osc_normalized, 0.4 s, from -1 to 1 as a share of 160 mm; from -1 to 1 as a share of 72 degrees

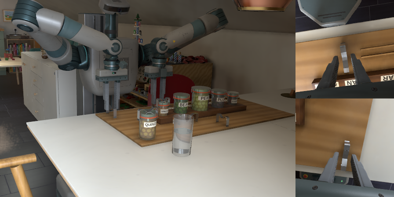R 411 -155 800, 0 0 -100, 1 -100 0, 34. L 409 84 800, 0 0 -100, -1 100 0, 34. Base. Camera 1633 -708 1171, -83 50 -24, 51 86 3

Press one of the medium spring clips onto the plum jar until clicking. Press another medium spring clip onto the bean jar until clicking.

[0.002, 0.002, 0.004, 0.000, 0.000, 0.000, 1.00, 0.002, 0.002, 0.004, 0.000, 0.000, 0.000, 1.00, 0.000, 0.000, 0.000]
